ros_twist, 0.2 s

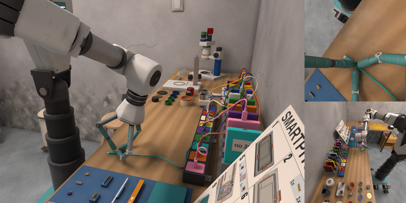R 343 -203 -10, -34 -3 -94, 93 9 -35, 11, tips 0 -12 167, 10 6 167, -11 7 168. Base. Camera 611 -766 409, -23 90 -36, 97 25 -1

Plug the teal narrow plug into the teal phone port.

twist: {linear: {x: -0.012, y: -0.001, z: -0.013}, angular: {x: 0.00, y: 0.00, z: 0.00}}
gripper: {position: 0.012}
thumb: {thumb_x: 0.000, thumb_y: 0.000, thumb_z: 0.000}
index: {index_x: 0.000, index_y: 0.000, index_z: 0.000}
middle: {middle_x: 0.000, middle_y: 0.000, middle_z: 0.000}
cmd_vel: {linear: {x: 0.000, y: 0.000}, angular: {z: 0.00}}
